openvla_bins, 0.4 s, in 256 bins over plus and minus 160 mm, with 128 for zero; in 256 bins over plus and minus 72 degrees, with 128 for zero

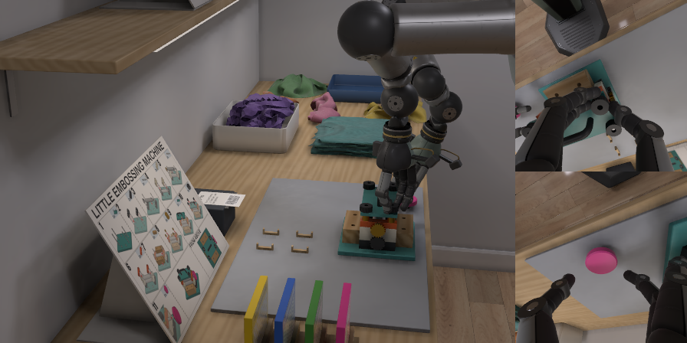R 383 37 1871, -29 82 49, -47 32 -82, 73, tips 0 -49 145, 23 98 133, 0 42 147, -23 102 130. L 293 69 1596, 0 94 35, -65 27 -71, 22, tips 0 19 145, 23 -10 144, 0 -21 147, -23 -78 145. Base. Camera 765, -1 -94 -35

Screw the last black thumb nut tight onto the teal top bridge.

128 128 128 128 128 128 143 128 129 128 128 128 128 128 128 128 128 128 128 127 128 129 128 169 144 15 128 128 128 128 128 128 128 128 128 128 128 128 128 128 128
